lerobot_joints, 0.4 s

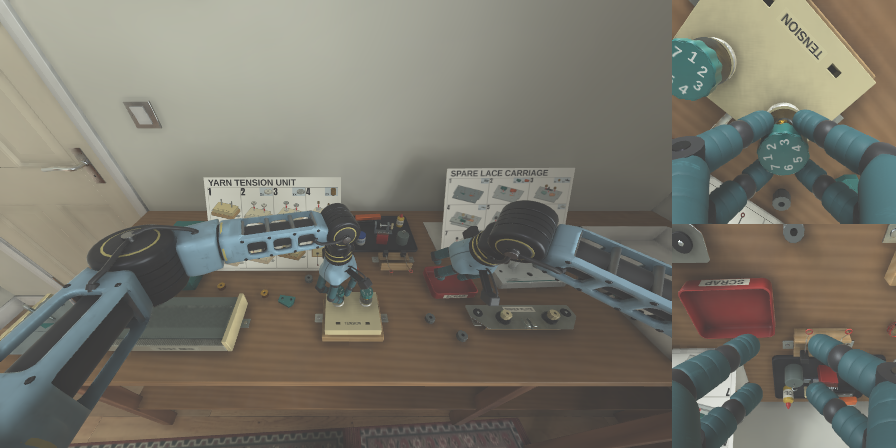R joints 61 72 -58 128 -114 84 143, 468 -267 183, 42 0 -91, 0 100 0, 30, tips 19 -23 131, 19 23 131, -19 23 131, -19 -23 131. L joints 84 13 -94 84 -95 85 -155, 466 -6 96, 0 1 -100, -69 73 1, 11, tips 19 13 130, 19 -14 131, -19 -15 130, -19 15 130. Torso joints 683. Base. Head 0 40. Camera 138 -2 598, 76 0 -65, 0 -100 0
{"right_j1.pos": 61.4, "right_j2.pos": 72.2, "right_j3.pos": -57.8, "right_j4.pos": 128.5, "right_j5.pos": -113.9, "right_j6.pos": 84.1, "right_j7.pos": 143.0, "right_grip.pos": 27, "right_thumb_x.pos": 18.9, "right_thumb_y.pos": -22.9, "right_thumb_z.pos": 131.4, "right_index_x.pos": 18.6, "right_index_y.pos": 23.3, "right_index_z.pos": 131.2, "right_middle_x.pos": -18.6, "right_middle_y.pos": 23.3, "right_middle_z.pos": 131.0, "right_ring_x.pos": -18.6, "right_ring_y.pos": -23.1, "right_ring_z.pos": 130.8, "left_j1.pos": 84.4, "left_j2.pos": 13.3, "left_j3.pos": -93.5, "left_j4.pos": 84.4, "left_j5.pos": -95.0, "left_j6.pos": 84.9, "left_j7.pos": -155.2, "left_grip.pos": 10, "left_thumb_x.pos": 19.4, "left_thumb_y.pos": 13.1, "left_thumb_z.pos": 130.5, "left_index_x.pos": 18.6, "left_index_y.pos": -14.3, "left_index_z.pos": 130.5, "left_middle_x.pos": -18.6, "left_middle_y.pos": -14.5, "left_middle_z.pos": 130.4, "left_ring_x.pos": -18.6, "left_ring_y.pos": 15.3, "left_ring_z.pos": 130.2, "t1.pos": 682.6, "forward.pos": 0.0, "left.pos": 0.0, "turn_left.pos": 0.0, "pan.pos": 0.0, "tilt.pos": 40.1}

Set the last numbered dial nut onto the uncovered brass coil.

{"right_j1.pos": 61.4, "right_j2.pos": 72.3, "right_j3.pos": -57.7, "right_j4.pos": 128.5, "right_j5.pos": -113.8, "right_j6.pos": 84.0, "right_j7.pos": 143.0, "right_grip.pos": 27, "right_thumb_x.pos": 18.5, "right_thumb_y.pos": -22.1, "right_thumb_z.pos": 130.5, "right_index_x.pos": 18.6, "right_index_y.pos": 23.6, "right_index_z.pos": 131.2, "right_middle_x.pos": -18.6, "right_middle_y.pos": 23.5, "right_middle_z.pos": 131.0, "right_ring_x.pos": -18.6, "right_ring_y.pos": -23.2, "right_ring_z.pos": 130.8, "left_j1.pos": 83.4, "left_j2.pos": 13.4, "left_j3.pos": -92.3, "left_j4.pos": 84.5, "left_j5.pos": -96.2, "left_j6.pos": 85.8, "left_j7.pos": -99.7, "left_grip.pos": 24, "left_thumb_x.pos": 18.4, "left_thumb_y.pos": 21.3, "left_thumb_z.pos": 130.5, "left_index_x.pos": 18.6, "left_index_y.pos": -21.6, "left_index_z.pos": 130.7, "left_middle_x.pos": -18.6, "left_middle_y.pos": -20.4, "left_middle_z.pos": 130.6, "left_ring_x.pos": -18.6, "left_ring_y.pos": 20.4, "left_ring_z.pos": 130.3, "t1.pos": 682.6, "forward.pos": 0.0, "left.pos": -0.2, "turn_left.pos": 0.0, "pan.pos": -0.1, "tilt.pos": 40.0}
